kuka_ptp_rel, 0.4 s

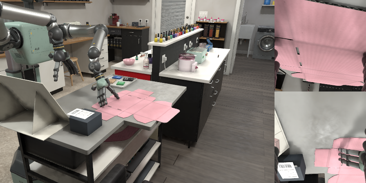R joints 131 36 -114 126 -71 17 87, 461 -158 199, 17 0 -99, -1 100 0, 126, tips 0 -76 145, 23 74 147, 0 74 147, -23 74 147. L joints 96 11 -115 87 -52 -24 71, 663 -3 23, 54 -10 -83, 7 99 -8, 126, tips 0 76 145, 23 -74 147, 0 -74 147, -23 -74 147. Torso joints 666. Base. Camera 1394 -1099 588, -42 84 -36, 89 45 1

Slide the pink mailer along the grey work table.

R: PTP_REL {A1 -3.66, A2 -1.92, A3 -0.72, A4 -3.32, A5 2.67, A6 -8.04, A7 -0.32}
L: PTP_REL {A1 2.31, A2 1.81, A3 1.79, A4 2.19, A5 -1.70, A6 0.97, A7 0.21}
